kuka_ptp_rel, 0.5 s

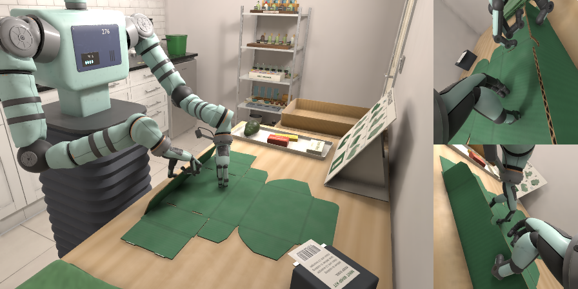R joints 12 13 -31 107 33 -77 30, 420 -51 57, 11 6 -99, 85 51 12, 28, tips 13 12 90, 13 68 92, 5 36 63. L joints 32 13 -30 75 60 -74 -2, 488 51 17, -3 4 -100, -59 81 5, 41, tips 13 -13 104, 18 -65 106, 3 -67 105. Torso joints 381. Base. Camera 855 -722 528, -40 82 -41, 89 45 2

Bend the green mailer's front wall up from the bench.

R: PTP_REL {A1 0.38, A2 0.02, A3 0.11, A4 -0.74, A5 0.09, A6 0.53, A7 -0.31}
R: GRIP(26.2)
L: PTP_REL {A1 -0.04, A2 0.02, A3 -0.01, A4 0.10, A5 -0.02, A6 -0.04, A7 0.05}
L: GRIP(42.7)
L: SET_index({index_x -0.2, index_y -1.3, index_z -0.5})
L: SET_middle({middle_x -0.4, middle_y 1.0, middle_z -0.4})
